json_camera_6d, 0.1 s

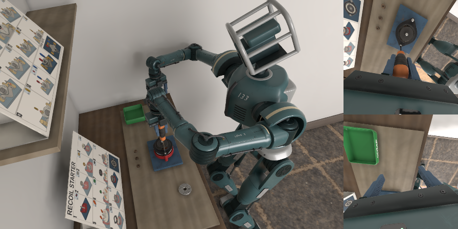R -78 -115 1441, 9 74 67, 83 -42 36, 92. L -46 77 1117, 7 73 68, 90 -35 27, 29. Base. Camera 1030, -10 -74 -67
{"right": {"position": [-0.078, -0.115, 1.441], "rotation": [-0.546, -0.527, 0.652, 0.833, -0.423, 0.356], "gripper": 0.092}, "left": {"position": [-0.046, 0.077, 1.117], "rotation": [-0.435, -0.592, 0.678, 0.897, -0.346, 0.274], "gripper": 0.029}, "base": [0.000, 0.000, 0.000]}

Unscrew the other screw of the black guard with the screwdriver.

{"right": {"position": [-0.078, -0.115, 1.441], "rotation": [-0.546, -0.526, 0.652, 0.833, -0.423, 0.356], "gripper": 0.092}, "left": {"position": [-0.046, 0.078, 1.120], "rotation": [-0.794, -0.370, 0.483, 0.605, -0.566, 0.561], "gripper": 0.001}, "base": [0.000, 0.000, 0.000]}
